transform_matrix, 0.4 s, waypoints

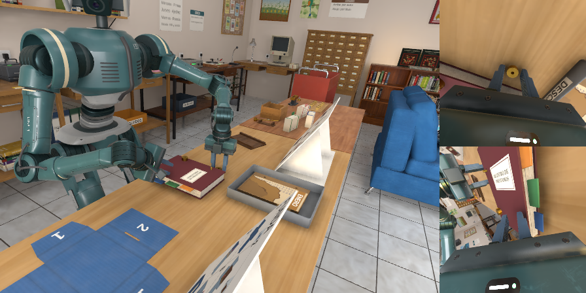R 373 -58 58, 1 83 -56, 0 -56 -83, 19. L 470 126 16, 0 0 -100, 98 21 0, 34. Base. Camera 896 -668 493, -44 81 -40, 86 50 8
right matrix: 1.000 0.005 0.007 0.373 -0.004 -0.557 0.830 -0.058 0.008 -0.830 -0.557 0.058; gripper: 0.019
left matrix: -0.208 0.978 -0.001 0.470 0.978 0.208 0.001 0.126 0.001 0.000 -1.000 0.016; gripper: 0.034
base: 0.000 0.000 0.000

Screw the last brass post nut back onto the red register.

right matrix: 1.000 0.003 0.006 0.372 -0.003 -0.564 0.826 -0.058 0.006 -0.826 -0.564 0.054; gripper: 0.020
left matrix: -0.208 0.978 -0.001 0.470 0.978 0.208 0.001 0.125 0.001 -0.001 -1.000 0.014; gripper: 0.018
